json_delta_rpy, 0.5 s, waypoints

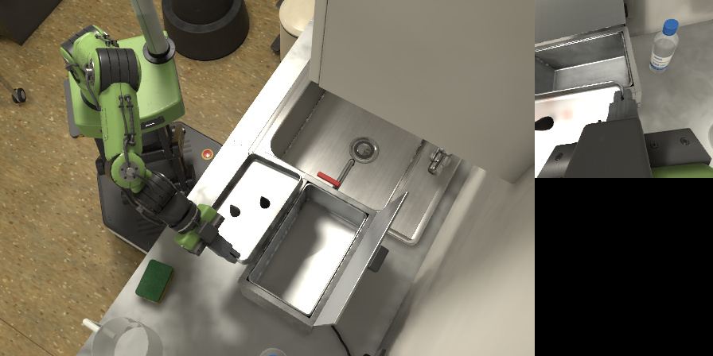R 584 229 1141, 55 52 -65, 69 -72 1, 3. Camera 888 270 2314, -36 6 -93, 23 97 -3

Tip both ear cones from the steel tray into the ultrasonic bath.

{"arm": {"position": {"x": 22.9, "y": 22.6, "z": 19.9}, "rotation": {"roll": 4.0, "pitch": -3.4, "yaw": -1.0}, "grip": 0.00}}
